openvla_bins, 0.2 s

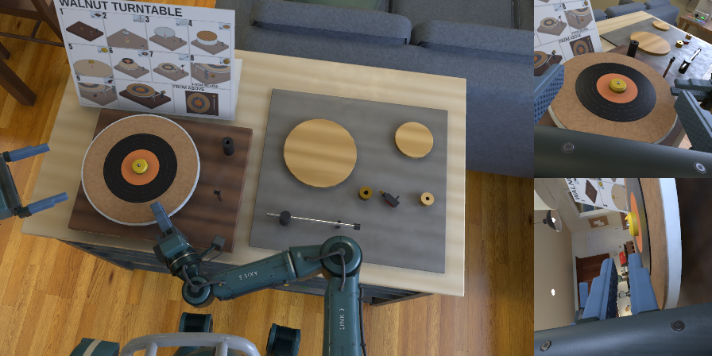R -243 70 1034, -49 -80 35, 9 35 93, 13. L -442 -11 951, 87 -34 37, 45 85 -28, 108. Base. Camera 1137, 0 -31 -95

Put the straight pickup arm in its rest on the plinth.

135 127 121 140 139 107 36 128 128 128 128 128 128 251 128 128 128
